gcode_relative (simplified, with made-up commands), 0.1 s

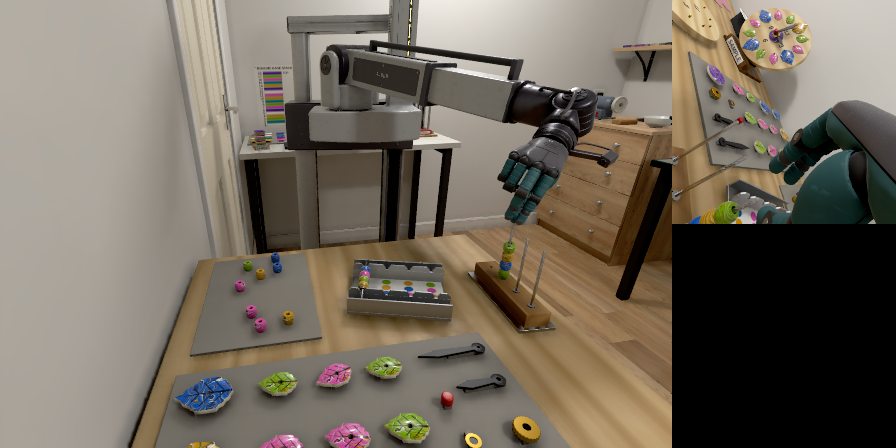R 708 264 150, 15 -44 -88, 81 -45 37, 28, tips 15 26 122, 24 69 123, 6 69 123, -8 31 78, -18 32 70. Camera 1247 -14 372, -92 -3 -40, -2 100 -2

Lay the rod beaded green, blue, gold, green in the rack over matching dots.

G91 G1 X0.6 Y-0.2 Z-0.2 A-2.8 B2.1 C2.0 S27.6
